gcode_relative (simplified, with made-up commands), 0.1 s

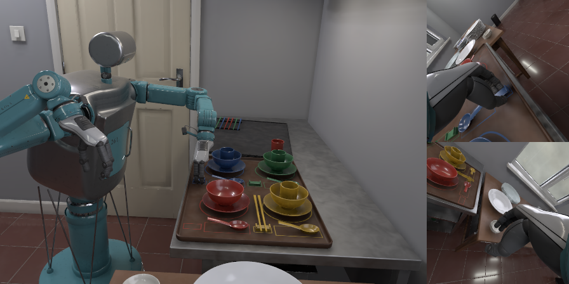R 331 -466 202, 0 0 -100, 94 -34 0, 48, tips 15 15 124, 21 78 126, 4 78 125. L 513 -83 19, 0 0 -100, -13 99 0, 17, tips 15 -32 124, 21 -64 125, 4 -65 125. Base. Camera 731 -1157 553, -15 93 -34, 98 17 3

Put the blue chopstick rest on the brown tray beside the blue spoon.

T1 G91 G1 X0.0 Y0.0 Z0.0 A0.0 B0.0 C0.0 S48.0
T2 G91 G1 X0.0 Y0.0 Z0.0 A0.0 B0.0 C0.0 S22.0
T2 M100 (thumb) -0.1 2.3 0.1
T2 M100 (index) 0.0 -1.5 -0.1
